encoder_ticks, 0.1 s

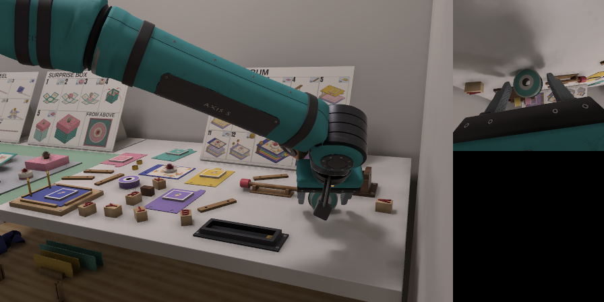R joints 23 17 99 49 61 -97, 830 -161 34, 43 54 -72, -78 63 2, 73. Base. Camera 280 -690 345, 51 82 -27, 84 -54 -5
2307,2237,3175,2611,2745,940,73,0,0,2048

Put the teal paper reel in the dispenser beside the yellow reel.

2270,2202,3188,2472,2629,1201,73,0,0,2048
